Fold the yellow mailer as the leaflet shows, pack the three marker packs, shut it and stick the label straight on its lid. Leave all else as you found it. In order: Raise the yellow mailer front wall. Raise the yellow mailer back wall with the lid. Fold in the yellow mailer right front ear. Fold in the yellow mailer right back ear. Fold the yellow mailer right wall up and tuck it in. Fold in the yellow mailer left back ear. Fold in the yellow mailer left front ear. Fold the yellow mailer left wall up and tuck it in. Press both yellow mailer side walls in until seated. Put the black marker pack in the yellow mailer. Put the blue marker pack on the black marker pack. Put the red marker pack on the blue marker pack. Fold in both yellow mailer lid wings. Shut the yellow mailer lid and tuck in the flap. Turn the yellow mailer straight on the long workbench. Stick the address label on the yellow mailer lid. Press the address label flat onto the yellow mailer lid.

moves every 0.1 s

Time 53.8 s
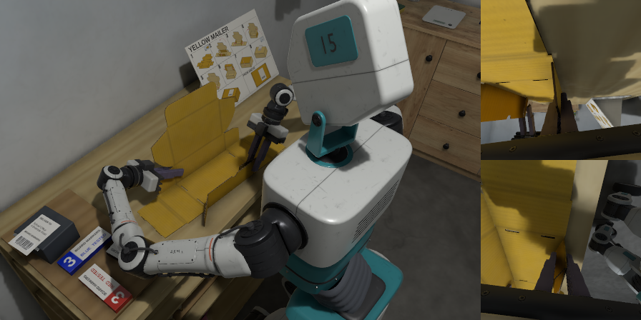C544 R512743496466588466572501431020e610684529 L453744490564550559429509569002e444705384

R530476545494500504540
R528484552494500505540
R510493555495500505540
R489501555496500505540
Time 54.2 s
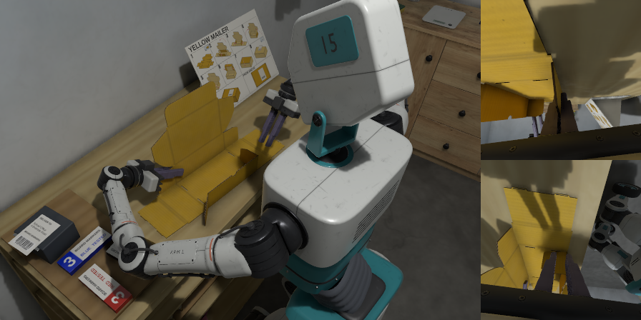C544 R522735517460582459572501430020e622680526 L453744490563550560428508569002e444706384

R473507554496500505540
R465510554497500505540e453512510
R464510549498500504540e448508508
R467509544499500503528e446505505
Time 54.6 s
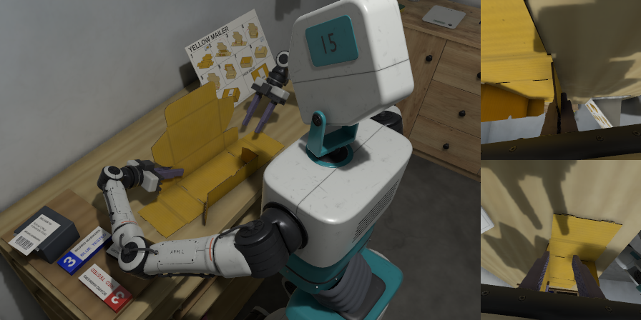C544 R510738540454576454572502431060e603685530 L453744490563550559428509569002e444705384

R467511536501501502500
R461518524505501500500
R457521509508501499500
R461518492
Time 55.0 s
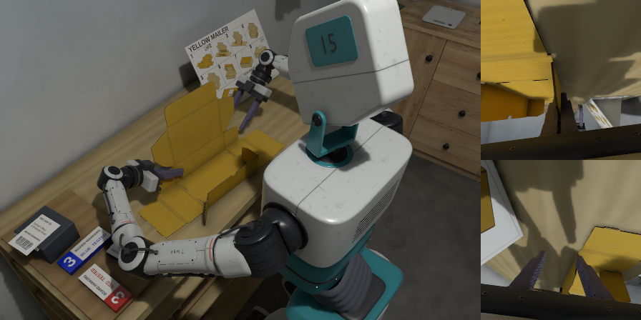C544 R494745551453577457572506431067e581687529 L453744490563550559428509569002e444706384

R473512481500501497500
R492507476490500494500
R508503475485500495500
R515499471486501502500
